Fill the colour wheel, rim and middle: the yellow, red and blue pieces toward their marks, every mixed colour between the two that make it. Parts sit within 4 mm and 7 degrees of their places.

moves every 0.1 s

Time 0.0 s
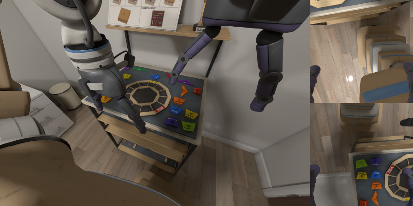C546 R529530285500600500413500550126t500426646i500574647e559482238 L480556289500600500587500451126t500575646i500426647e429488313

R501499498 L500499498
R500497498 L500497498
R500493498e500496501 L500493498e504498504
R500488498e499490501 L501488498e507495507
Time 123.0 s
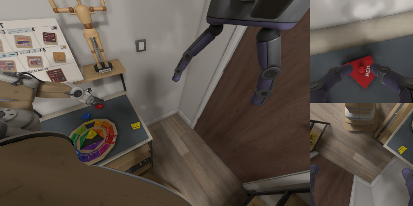C546 R532530289500600500413500549126t500426646i500574647e561483241 L391650392482582554595500531024t500521646i500480646e393552315

L500511498t500496500i500505500e509507507
L501506498t500496500
L501502499t500496500i500505500
Lt500496500i500505500
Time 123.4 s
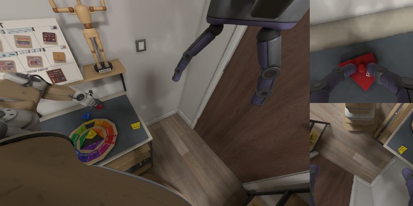C546 R532530289500600500413500549126t500426646i500574647e561483240 L390654392482582555595500531014t500516646i500485646e395554316

Lt500496500i500505500
Lt500496500i500505500
L500496498t500499500i500503499
L501488496500498500500t500495498i500509496
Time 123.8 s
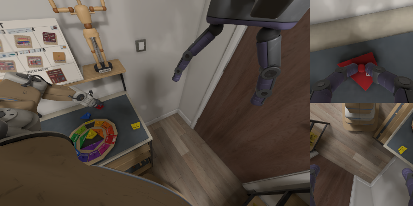C546 R531530289500600500413500549126t500426646i500574647e561483240 L390654392482582555595501531009t500514646i500488647e395554316

L504478492500494500500t500491496i500514493
L508471482500485499500t500489495i500515493
L512470473500477500500t500489495i500515493
L513478470499473500500
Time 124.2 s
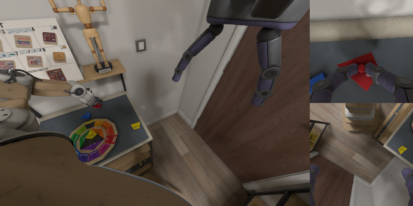C546 R532530289500600499413500549126t500426646i500574647e562483240 L393644385472582550587500550007t500513646i500489646e391548314

L514487470499471500500
L514493470500470501500
L513496471500471501500
L512498471499470501500
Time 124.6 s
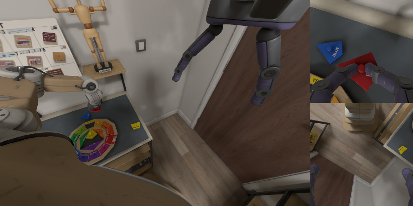C546 R531530289500600499413500549126t500426646i500574647e561483241 L398641372454582535559499581007t500512645i500489646e397550320

L512499471499469501500e535506524
L512499472499470501500e537500524
L511498474499470501500e536492522
L510498471499466501500e535490519
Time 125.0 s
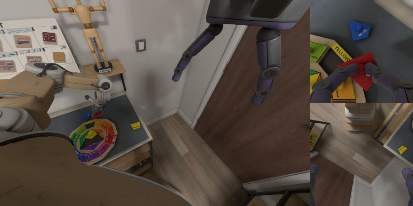C546 R531530289500600500413500549126t500426646i500574647e561483240 L402641360444582512520499598007t500512645i500489646e410549328

L510497469499462501500e535490517
L510497469499460501500e529495512
L510497470499459500500e522496508
L509498471499460500500e516497505
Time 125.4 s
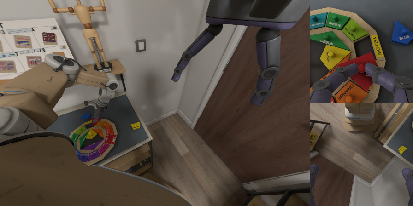C546 R531530289500600500413500550126t500426646i500574647e561483240 L406641347446582480464500593007t500512645i500489646e421546333

L508498472500460500500e507500503
L508498473500460500500e498504499
L506498473499460500500e491507496
L505498474499460500500e487504495
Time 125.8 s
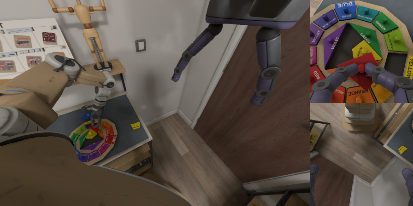C546 R531530289500600500413500549126t500426646i500574647e561482240 L409641335466582453419500559007t500512645i500489646e419546332

L504499476500460499500e479502492
L503501477500461499500e474503488
L503504478500462500500
L502509482500468500500
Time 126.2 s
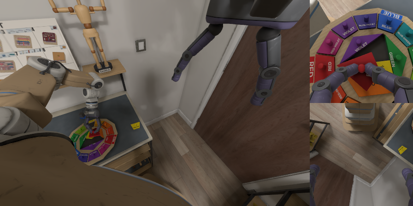C546 R531530289500600500413500549126t500426646i500574647e561482240 L412642326497582443400500505007t500512645i500489646e408547327

L501514487500476499500
L500514492500486499500
L501510496500494500500
L501504498
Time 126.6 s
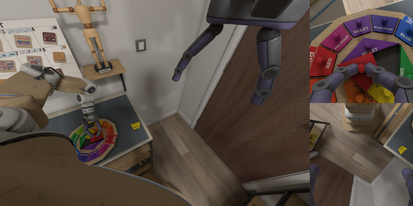C546 R532530289500600500413500549126t500426646i500574647e562483240 L412648323510582443402500482007t500512645i500489646e404551324

hold
hold
hold
L501500497
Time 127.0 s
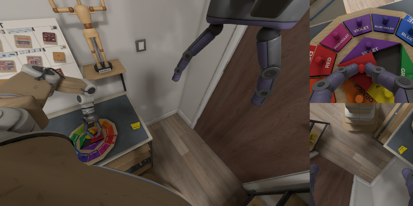C546 R531530289500600500413500549126t500426646i500574647e561483240 L412649323511582443402500481007t500512645i500489646e404551324

L502502497501502500500
L501503497
L500503498
L500503498
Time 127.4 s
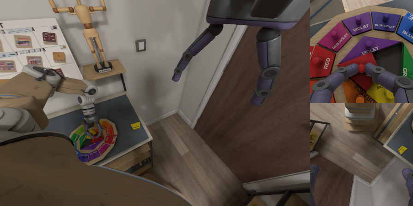C546 R531530289500600500413500549126t500426646i500574647e561483240 L412650322510582444401500483007t500512645i500489646e404552324

L501503498
L502502499
L502502499500501500500
hold
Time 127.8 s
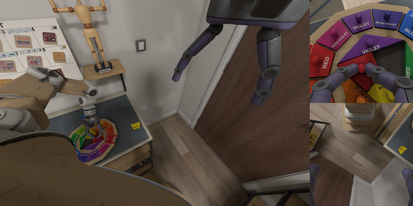C546 R531530289500600500413500549126t500426646i500574647e561483240 L413652322509582443401500484007t500512645i500489646e406553325

L501499498
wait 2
Lt500495498i500508497
L501499498t500501500i500501500
Lt500502500i500498500
Lt500504500i500496500
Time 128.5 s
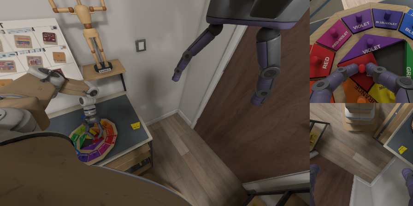C546 R531530289500600500413500549126t500426646i500574647e561483240 L413652322509582443401500484010t500514645i500488646e406553325

hold
Lt500502500
L500498498i500498500
Lt500502500
hold
Lt500500501i500499500
L503492499501501500500t500506501i500492501
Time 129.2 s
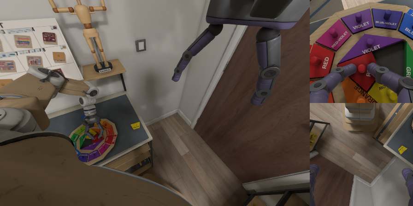C546 R531530289500600500413500549126t500426646i500574647e561483240 L413652322509582443401500484016t500517645i500484646e406553325

L506482500502503499500t500507501
L517476505505510496500
L533476511510519492500
L548481517514528490500
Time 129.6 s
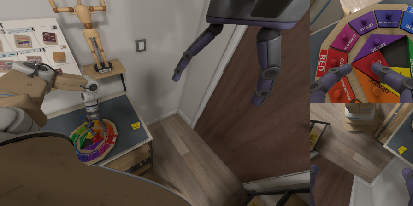C546 R531530289500600499413500549126t500426646i500574647e562483240 L420645325506586449400507499030t500524646i500477647e402547323

L558490521517535490500
L562496522517539491500
L564497523516541492500e541494522
L562498522515540495500e549494522
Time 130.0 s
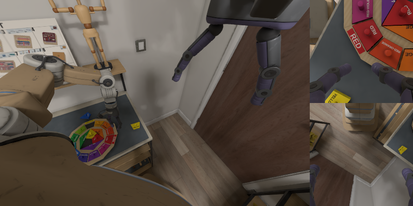C546 R531530289500600499413500549126t500426646i500574647e561483240 L446643336496596471418513555031t500524646i500477647e414544330

L559498521514539497500e553496519
L551500518511534499500e551498513
L540502514509527500500e543499508
L526505508506518501500
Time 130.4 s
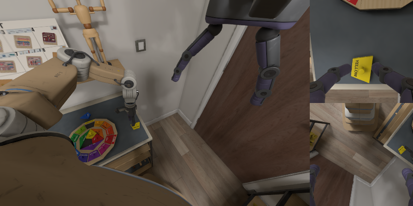C546 R531530289500600500413500549126t500426646i500574647e560483240 L467643344488599491456503590031t500524646i500477647e434542336

L513506504503509501500
L506505501502504500500
hold
hold
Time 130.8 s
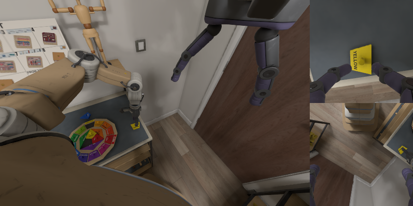C546 R531530289500600500413500549126t500426646i500574647e561483240 L471646346487599495464500593031t500524646i500477647e440544336

hold
L500507499t500494500i500506500
L500516499
L500518499t500494500i500506500
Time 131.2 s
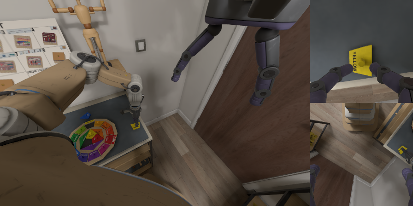C546 R531530289500600500413500549126t500426646i500574647e561483240 L471650346487599495464500593022t500520646i500481647e440546336

L500513498500500500500t500494500i500506500
L500507498t500494500i500506500
L500503498t500494500i500506500
L500500498500500500500t500494500i500506500
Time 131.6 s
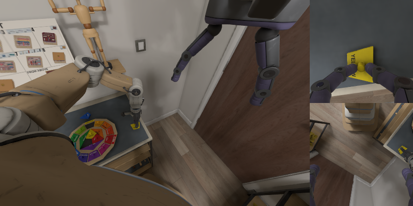C546 R531530289500600500413500549126t500426646i500574647e561483240 L471654346487599495464500593010t500513647i500487647e442549336

Lt500497499i500504499
Lt500494496i500510495
L500497499t500490494i500516492
L499488499t500488495i500516492
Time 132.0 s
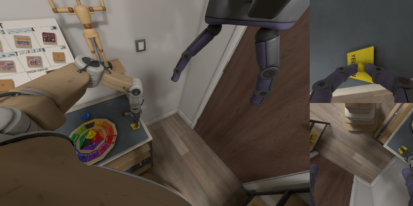C546 R531530289500600500413500549126t500426646i500574647e561483240 L471653346487599495464500593007t500512646i500489647e442549336

L495477499
L483469498500499500500
L471467498500498500500i500516493
L457476498500498500500
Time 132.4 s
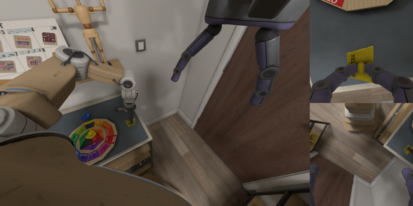C546 R531530289500600500413500549126t500426646i500574647e560483240 L461642346488599495462500593007t500512646i500488647e432542336

L447489498499497500500
L441497498499497501500e455496485
L438498499500497501500e455495481
L438498498500496500500
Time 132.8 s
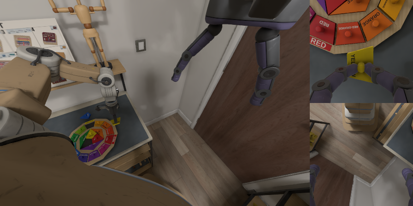C546 R531530289500600500413500549126t500426646i500574647e561483240 L436640346488599494458500591007t500512646i500488647e411539329

L437499498500496500500
L438498498500497501500
L439498498500497501500
L440500499501497501500
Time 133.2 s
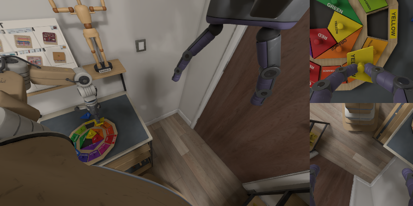C546 R531530289500600500413500549126t500426646i500574647e561483240 L409640346489599493453501588007t500512646i500488647e393540317

L444503498501497501500
L457509498500498501500
L471515498500498501500
L485515499
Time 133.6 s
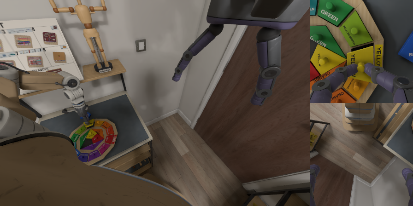C546 R532530289500600500413500549126t500426646i500574647e562483241 L392646346488599492450501587007t500512646i500488647e388542311

L495511499
hold
L500500498
hold
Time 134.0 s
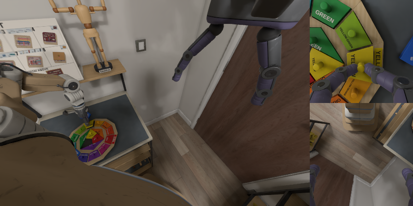C546 R532530289500600500413500549126t500426646i500574647e562483240 L391648346488599493450500587007t500512646i500488647e389543312

hold
L502500500500501501500
L503502500
L502502499e504505504
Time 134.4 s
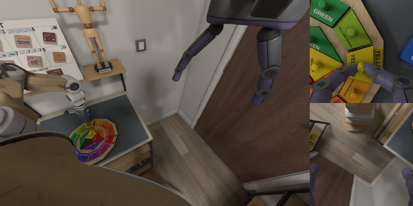C546 R532530289500600500413500549126t500426646i500574647e562483240 L392650347487599492451500587007t500512646i500488647e390543313

L501502499e502506501
L500503498
L501503498
L501502499
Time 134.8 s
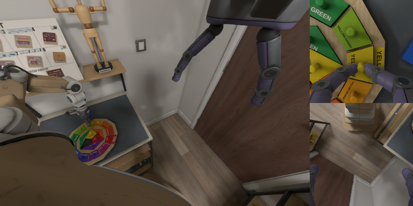C546 R532530289500600500413500549126t500426646i500574647e562483241 L392652347487599493451500587007t500512646i500488647e390545313

L501501499
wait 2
L500499498t500492497i500512495
Lt500497499i500504499
Lt500501500i500499500
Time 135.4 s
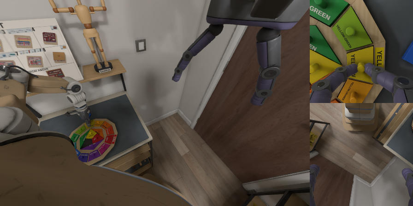C546 R532530289500600500413500549126t500426646i500574647e561483241 L392652347487599493451500587008t500512646i500488647e390545314

L500497499500500501500t500503500i500497500
L498489501500503502500t500505500i500495500
L495479506501508504500t500512500i500488500
L488476515502519510500t500509500i500491500
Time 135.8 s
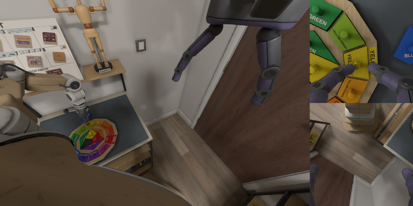C546 R532530289500600499413500549126t500426646i500574647e562483240 L390647349482598495460497591026t500522646i500479647e390544313

L481480524501529517500
L477489530499534521500
L476496533497536524500
L480502527497530521500
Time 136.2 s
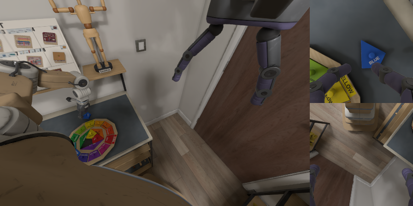C546 R532530289500600500413500550126t500426646i500574647e561483240 L380643363454588509509495599031t500524646i500476647e395544319

L485505519497522517500
L490506511498514511500
L495505505499508506500
L498502501
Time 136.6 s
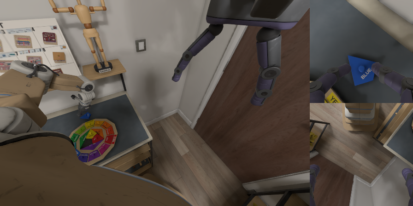C546 R531530289500600500413500549126t500426646i500574647e561482240 L375646368445582515527500596032t500524646i500476647e401548323

L500500499
hold
hold
L500507498500500501500t500495500i500506500
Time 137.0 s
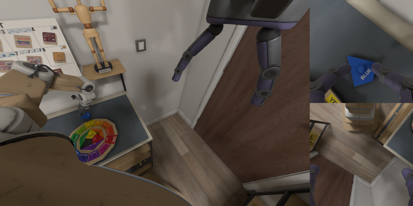C546 R531530289500600500413500549126t500426646i500574647e561483240 L375647368445582516527500596031t500524646i500476647e402548323

L500516498
L500516498t500494500i500506500
L501512498t500495500i500506500e505512500
L501506498t500495500i500506500e501510498
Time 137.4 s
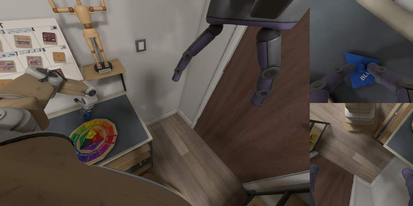C546 R531530289500600500413500550126t500426646i500574647e561483240 L375654368444581515527501596016t500516646i500484647e405553324

L500503498t500495500i500506500
Lt500495500i500506500
Lt500495500i500503500
Lt500498499i500504498
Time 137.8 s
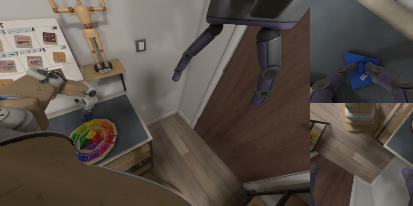C546 R531530289500600500413500550126t500426646i500574647e561483241 L375654368444581516527500596009t500513647i500487648e405554324

L501497498t500494497i500511495
L501487496t500490495i500517492
L503475493501498500500t500491496i500515494
L509467481500494500500t500492497i500512495
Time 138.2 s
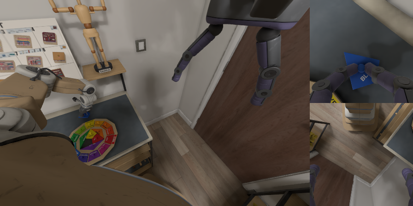C546 R531530289500600499413500549126t500426646i500574647e561483240 L376648366444581515526500597007t500512646i500489647e402551322

L516467469500491500500t500491496i500514494
L523477456500487500500t500490495i500515493
L527490446499484500500i500516493
L530497441499483500500e509497508
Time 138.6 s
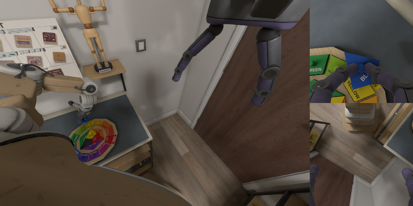C546 R532530289500600499413500549126t500426646i500574647e562483241 L386641346443582505507499600007t500512645i500489646e397547320

L531499441499482501500e517492515
L530499440499482501500e522494517
L527501442498482501500e521498515
L521508453498486500500e519507511
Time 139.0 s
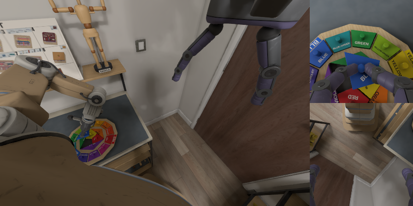C546 R531530289500600499413500550126t500426646i500574647e561483241 L398642322443582491483499599007t500512645i500489646e404545325

L515516467499490500500e517511509
L509517480499494500500e513512506
L504512491499497500500
L502505497t500491497i500514494
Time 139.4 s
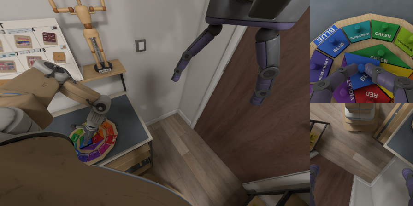C546 R531530289500600500413500549126t500426646i500574647e561483241 L401649315443581486476500597007t500512645i500489646e410550328

L501501498t500495498i500509496
Lt500496498i500507497
hold
Lt500495498
L500499498
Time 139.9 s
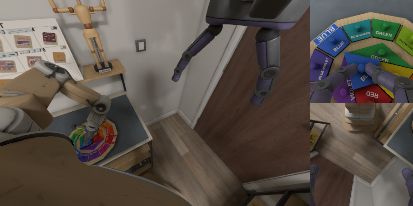C546 R531530289500600500413500549126t500426646i500574647e561483241 L401649315444582486476500597008t500513646i500488646e410550328

L499501498500500499500
L499502498
L500503498
L500503499
